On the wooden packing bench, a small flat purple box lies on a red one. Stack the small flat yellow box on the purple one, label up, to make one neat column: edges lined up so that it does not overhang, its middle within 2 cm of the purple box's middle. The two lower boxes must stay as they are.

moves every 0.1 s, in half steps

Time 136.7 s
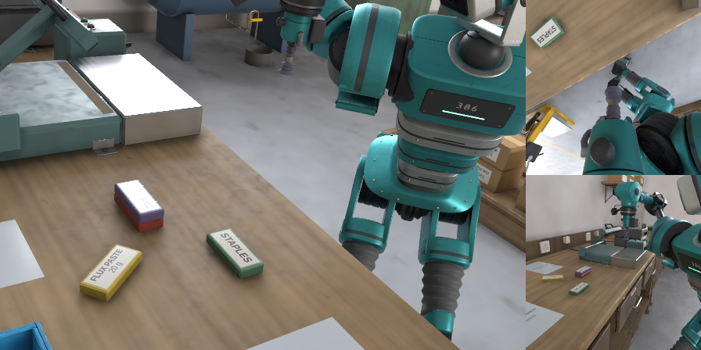C529 R520581476496600503470496595040e497542540

hold
R491504489
R477508472
R462514453
R450520438499500498500
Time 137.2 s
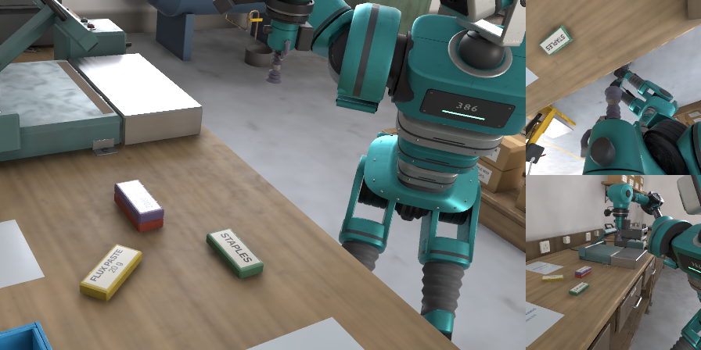C529 R514583468496600503470496595040e495541535

R444526427
R440528425
R439530424
R440532422497500500500
R440534422
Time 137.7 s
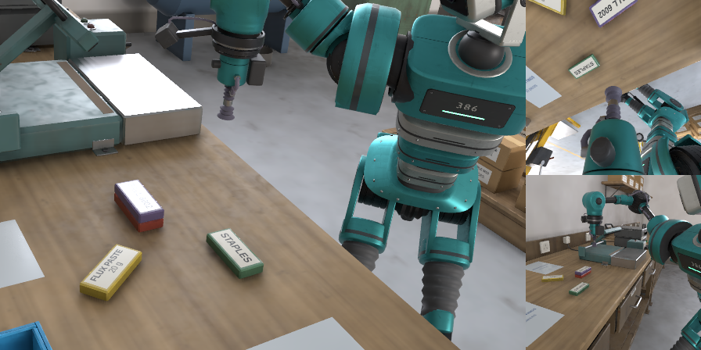C529 R498591448498600502470497595040e489541518

R440534425497500500500
R440536425497500500500
R441540427
R444542427497500500500
R444546427
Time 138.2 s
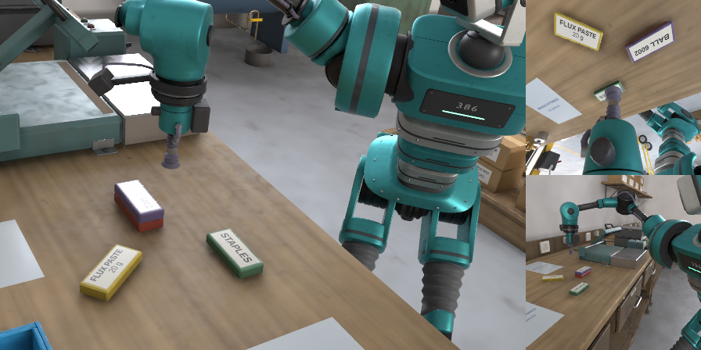C529 R482602427499600502470498595040e487543498

R444552430497500500500
R446556433
R455558441497500500500
R465558454
R477552468
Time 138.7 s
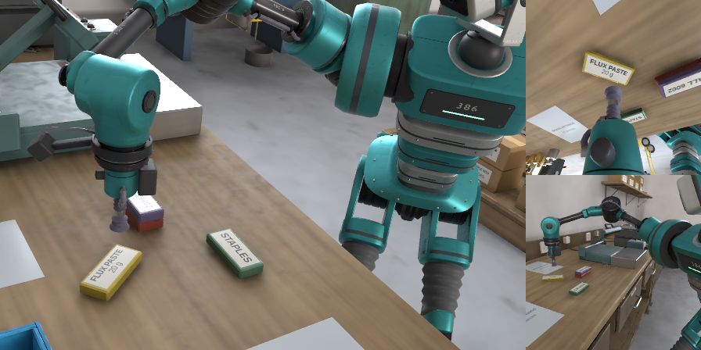C529 R470617413500600502470498595040e488552478

R487540484497500500500
R495524494
hold
hold
hold
R502502499500500500460
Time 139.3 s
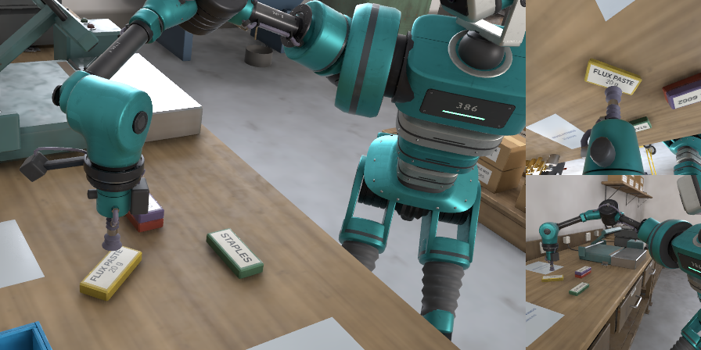C529 R469622411500600500470500595040e488556475

R502516499
R502528499
R501534502
R501534502
R500526500
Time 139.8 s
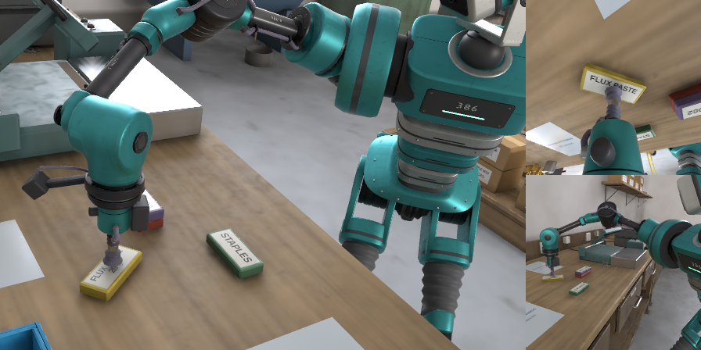C529 R469629411500600501470499595000e488558474

R500516500
hold
R500506500
hold
hold
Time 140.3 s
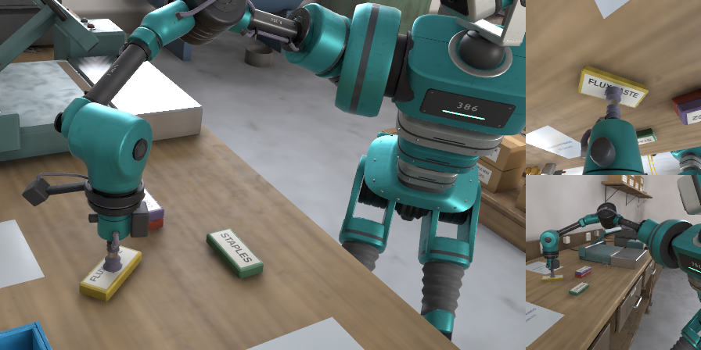C529 R469631411500600500470500595000e487559473

R500494503500496500500
R501480507500490500500
R501466517500480500500
R503462529500472500500
R503462542500468500500
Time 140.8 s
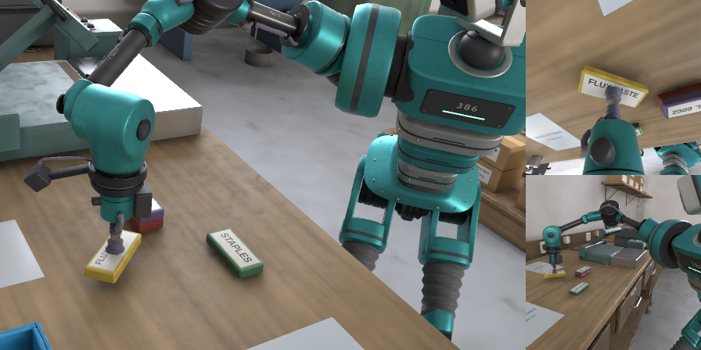C529 R469625414500600500457500590000e486556479

R503468554500466500500
R505474560502466499500
R503482562502466499500
R502486563502466499500e482516573
R504490566503466500500
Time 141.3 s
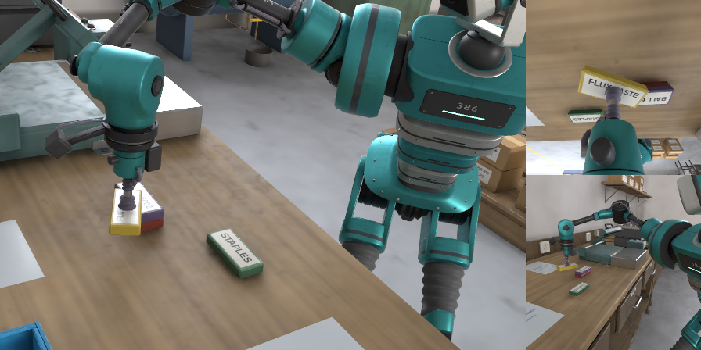C529 R470619429500600499433501574000e482555498

R504494566501466502500
R503498564500466500500
R502502557502466499500
R502506544503468500500
R504508530503474500500
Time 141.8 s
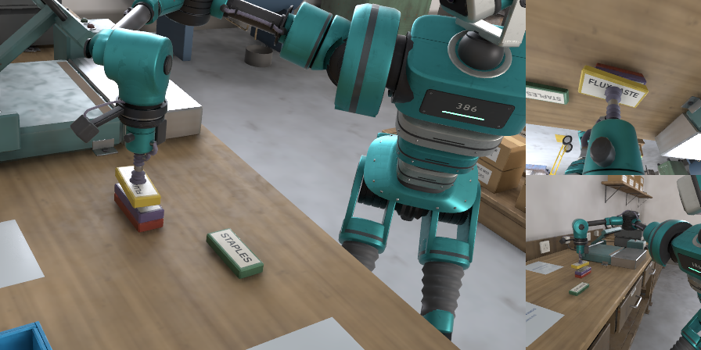C529 R471618446500600499411500546000e479565516

R501510520502480499500
R500506510
R500502503
hold
hold
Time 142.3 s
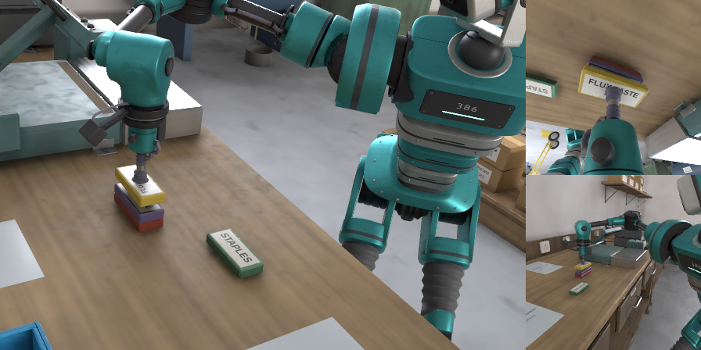C529 R471620449501600500407500538000e479565518

R500508500
R500516500
R500516500
R500512500
R500506500
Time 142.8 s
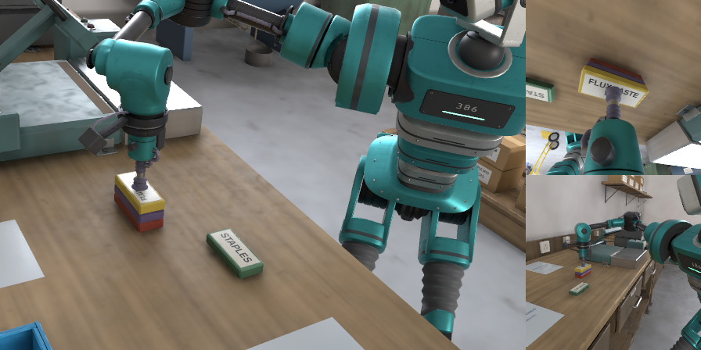C529 R471623449500600500407500538000e479566517

hold
hold
R500504500500500500530
hold
hold
hold
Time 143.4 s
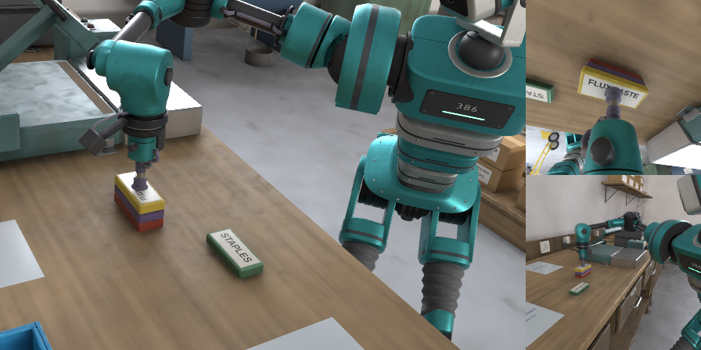C529 R471623449500600500407500538040e479566517

hold
hold
R500492500
R500480500
R500468500497500505500
R500462500492500512500
